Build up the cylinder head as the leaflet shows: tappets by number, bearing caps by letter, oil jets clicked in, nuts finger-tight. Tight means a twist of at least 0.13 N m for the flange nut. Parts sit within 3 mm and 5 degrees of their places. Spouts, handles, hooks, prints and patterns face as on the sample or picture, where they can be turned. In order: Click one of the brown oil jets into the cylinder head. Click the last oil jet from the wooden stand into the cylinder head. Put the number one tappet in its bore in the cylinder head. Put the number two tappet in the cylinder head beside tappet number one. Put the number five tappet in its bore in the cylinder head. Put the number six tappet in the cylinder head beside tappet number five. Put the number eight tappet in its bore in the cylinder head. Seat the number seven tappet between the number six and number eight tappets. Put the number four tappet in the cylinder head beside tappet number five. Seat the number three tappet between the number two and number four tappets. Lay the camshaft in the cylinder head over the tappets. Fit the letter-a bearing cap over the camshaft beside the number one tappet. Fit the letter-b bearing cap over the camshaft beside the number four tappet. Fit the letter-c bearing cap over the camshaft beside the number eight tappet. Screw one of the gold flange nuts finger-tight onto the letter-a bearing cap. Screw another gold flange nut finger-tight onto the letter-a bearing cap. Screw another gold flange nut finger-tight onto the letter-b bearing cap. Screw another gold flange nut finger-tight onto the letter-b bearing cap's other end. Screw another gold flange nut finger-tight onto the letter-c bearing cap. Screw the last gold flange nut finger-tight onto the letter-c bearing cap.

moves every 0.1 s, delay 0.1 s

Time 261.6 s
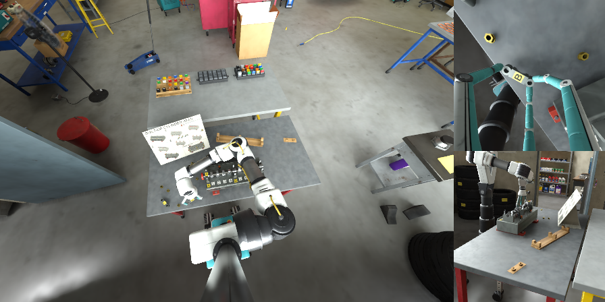C563 R447772302500600501577500564054t500429700i512508701m488507701e519675346

R527435512500523500500
R532431514500528500500
R538433517500534499500
R544436519500539499500
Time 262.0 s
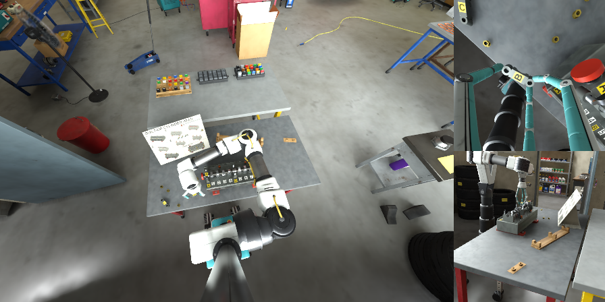C563 R456751306499600501591500541054t500429700i512508701m488507701e529664350

R550443522499544499500
R556451525500549500500e571470501
R560461527500553500500
R564471529500556499500
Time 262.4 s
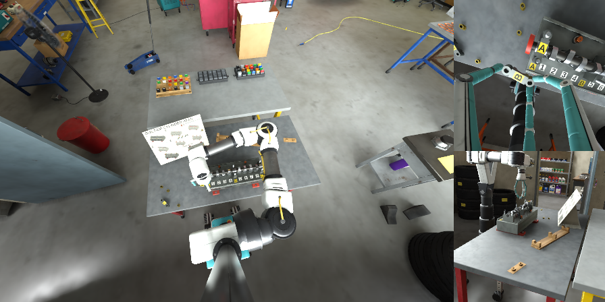C563 R473733314499600501600501491054t500429700i512508701m488507701e549653353

R565481529499557499500
R566489530499558499500
R565495529500557499500
R562500528500555499500e576501467
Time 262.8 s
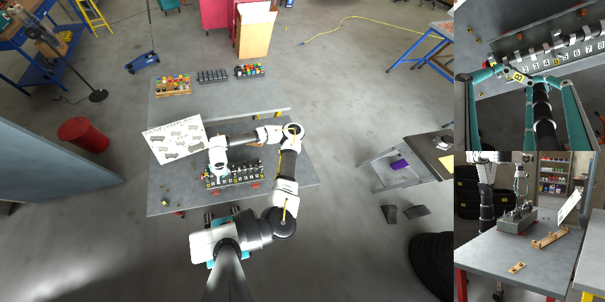C563 R494727324499600500574500432054t500429700i512508701m488507701e576649348

R554503524500548499500e565501467
R543506519500539499500
R529507513500528499500
R517508507501517499500
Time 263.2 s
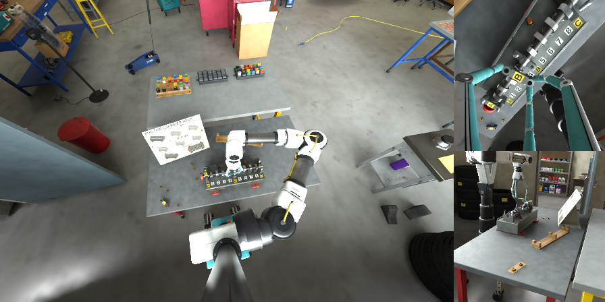C563 R511728332500600500529500404054t500429700i512508701m488507701e597649338

R507506503
hold
hold
hold
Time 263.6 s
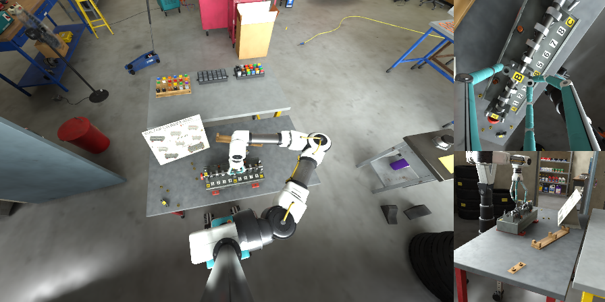C563 R514730334500600500518500402054t500429700i512508701m488507701e602651335

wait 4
R499501499
R499504499
R499508499
R499511499
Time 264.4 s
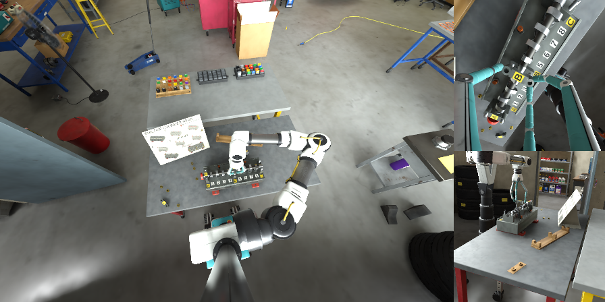C563 R515731334500600500519500402054t500429700i512508701m488507701e602651335

R499515499
R499518499
R499520499
R499519499
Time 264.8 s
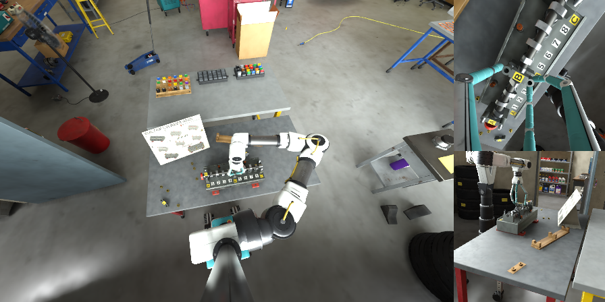C563 R514737334500600500519500402054t500429700i512508701m488507701e602653335

R499514499500500500500
R499509499
hold
hold
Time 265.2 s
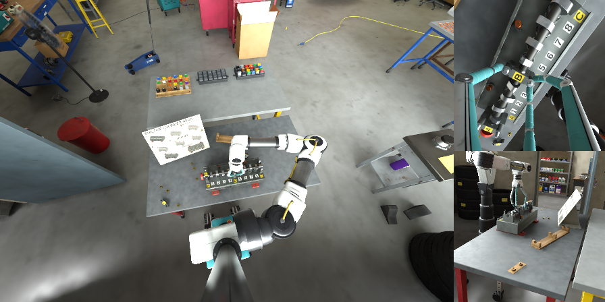C563 R514742334500600500519500402054t500429700i512508701m488507701e601656336

hold
Rt500495500i504503500m496503500
Rt500494500i503502499m497502499
Rt500493499i503502499m497502499
R499500498t500494499i504502499m496502499
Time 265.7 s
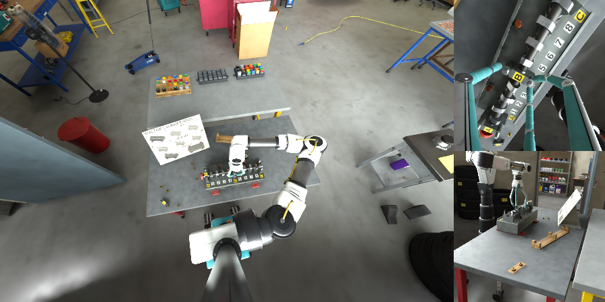C563 R514742334500600500519500402061t500424700i514509700m485509700e601656336

Rt500496500i505502500m495502500
Ri505502500m495502500
Ri504501500
hold
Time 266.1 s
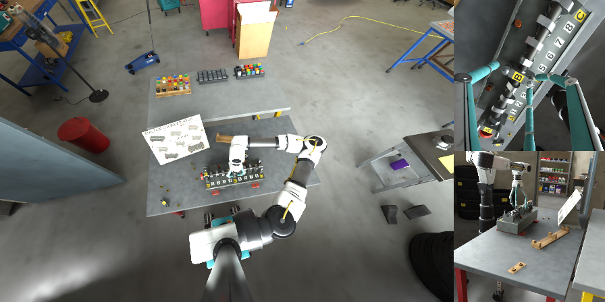C563 R514742334500600500519500402072t500419700i520512700m480511700e601657336

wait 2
R499496499
R499491499
R499483499
R499476499e505487497
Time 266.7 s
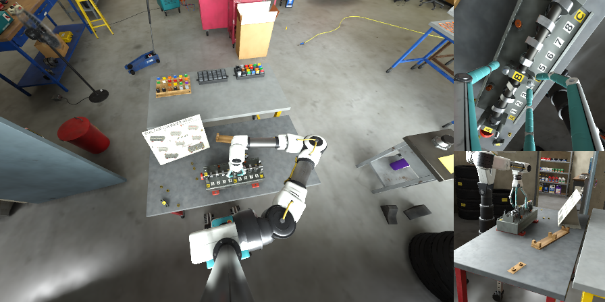C563 R514741334500600500519500402074t500419700i521512700m479512700e601656336

R499469499
R500467498
R499469498
R499475498
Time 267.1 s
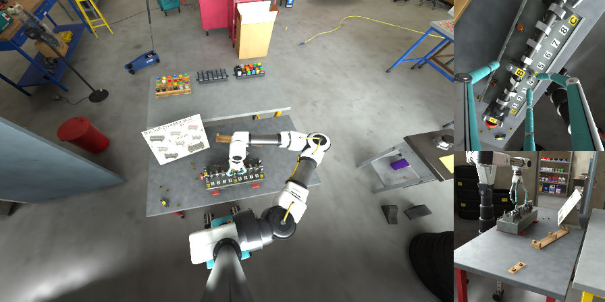C563 R515732334500600500519500402074t500419700i521512700m479512700e602650335

R499484499
hold
hold
hold
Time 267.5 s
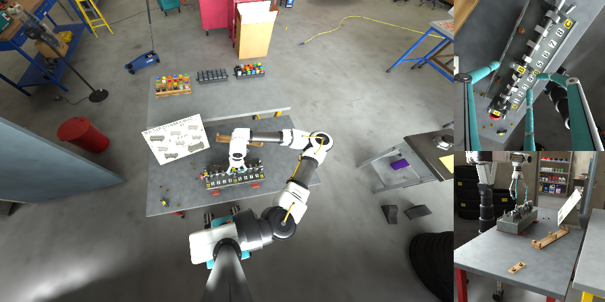C563 R515725334500600500519500402074t500419700i521512700m479512700e602648335

hold
B499504500
B498514500
R498499498500500500500 B496529500
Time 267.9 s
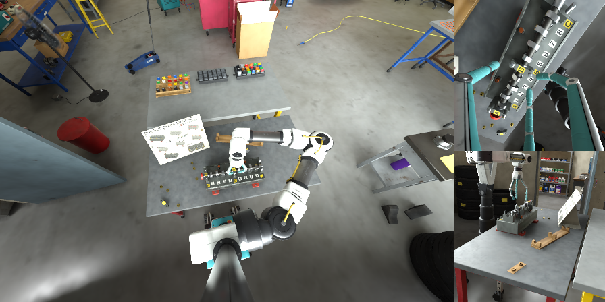C563 R514725333500600500519500402074t500419700i521512700m479512700e601648335

B493543500
B491554500
B490560500
B490560499
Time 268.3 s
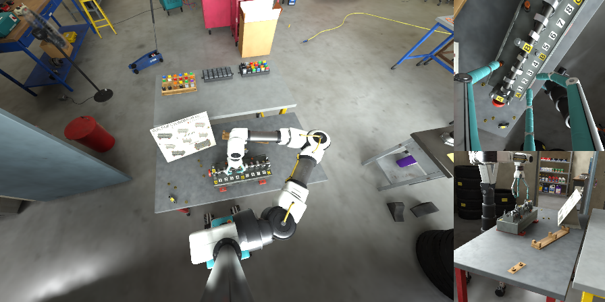C563 R510725332500600500519500402074t500419700i521512700m479512700e598647337

B491555499
B492546500
B494535500
B496521500
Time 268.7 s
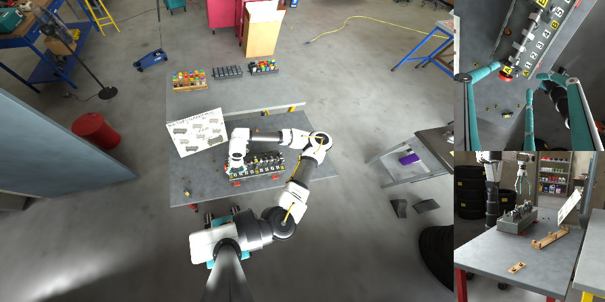C563 R516725334501600500519500402074t500419700i521512700m479512700e607648337

hold
hold
hold
hold
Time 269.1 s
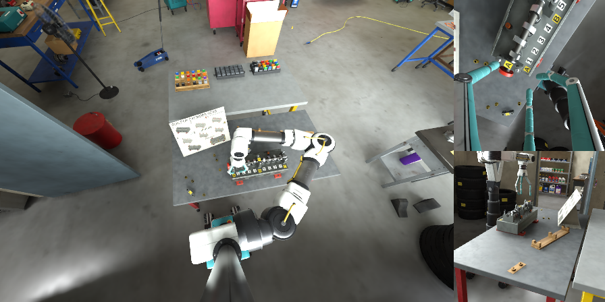C563 R517725334500600500518500402074t500419700i521512700m479512700e607648334

hold
hold
hold
hold
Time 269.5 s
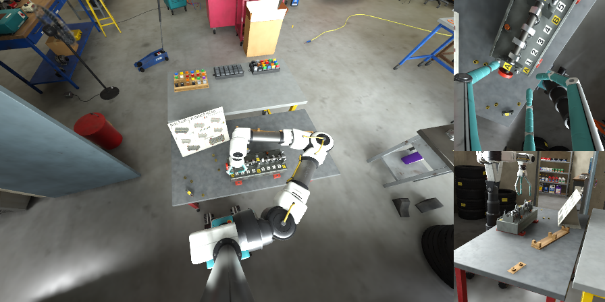C563 R514725334500600500519500402074t500419700i521512700m479512700e602648334

hold
hold
R493502496500498500500 B500500500
R485506493500496500500
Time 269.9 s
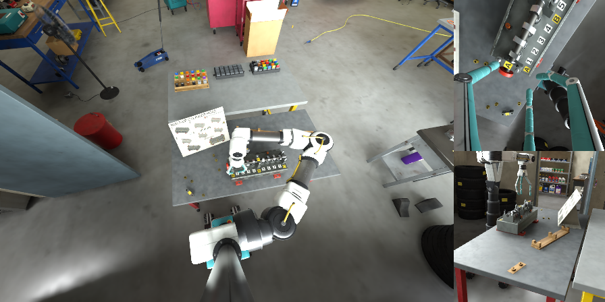C563 R515725334500600500519500402074t500419700i521512700m479512700e602648335

R471513488500493500500
R458520483500490500500
R445527478500486500500
R436531474500484500500e429516531
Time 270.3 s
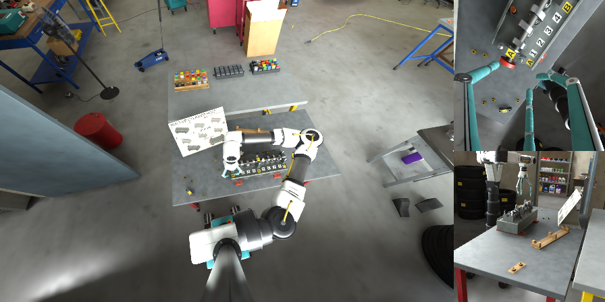C563 R505730330500600500527500404074t500419700i521512700m479512700e594650340

R431534472500482500500e422518528
R429534471501482501500
R429535470501482501500
R429535470500482501500
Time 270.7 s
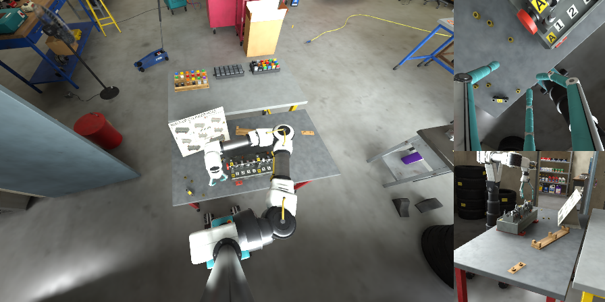C563 R483741321501600500546500411074t500419700i521512700m479512700e568655350

R429535470500482501500
R430535471500482501500
R432535472500482501500
R436534474501484501500e433522486
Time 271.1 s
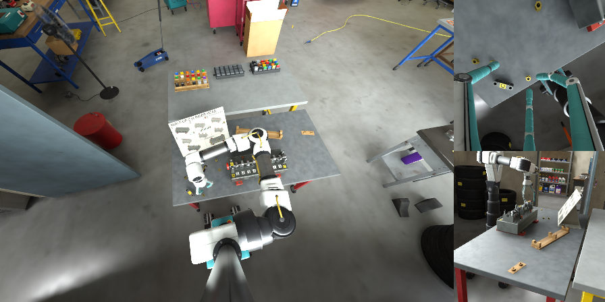C563 R460753312501600500563499422074t500419700i521512700m479512700e541664351

R447532478501486501500e445519485
R459528483501489501500
R474521488
R486515493500496501500
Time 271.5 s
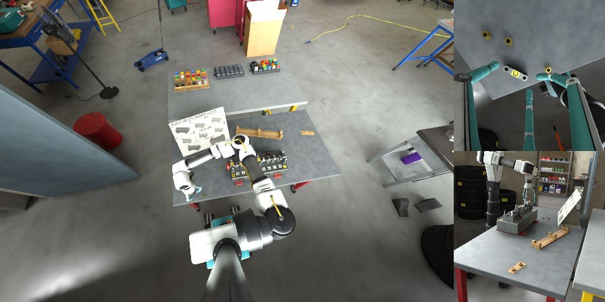C563 R444764306501600500574500433074t500419700i521512700m479512700e521671347

R494508497
hold
hold
hold
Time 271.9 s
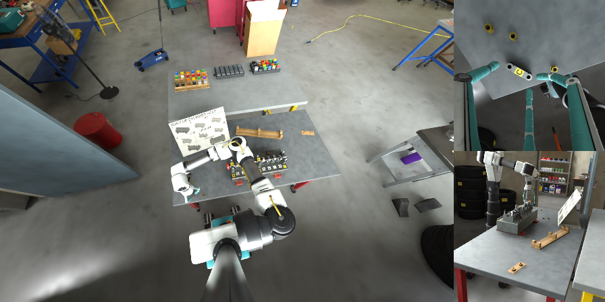C563 R442767305500600500576500435074t500419700i521512700m479512700e518674345

hold
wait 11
R499505498e499500497
R499511498
R498520498
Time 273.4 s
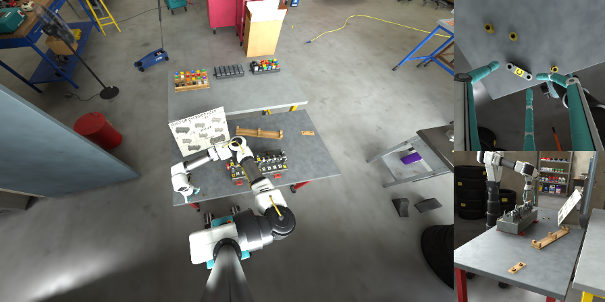C563 R441768305500600500576500435074t500419700i521512700m479512700e518674345

R499526498
R499523499
R499517499
hold
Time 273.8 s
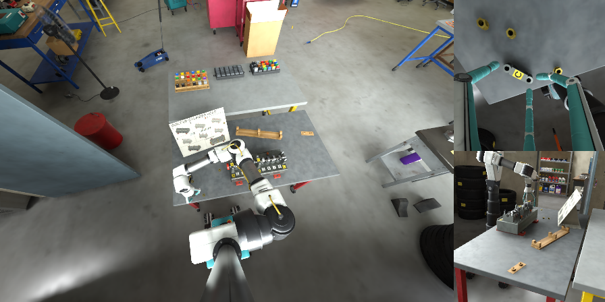C563 R441777305500600500576500435074t500419700i521512700m479512700e517679344

hold
hold
hold
Rt500504500i495497500m505497500
Ri496498501m504498501
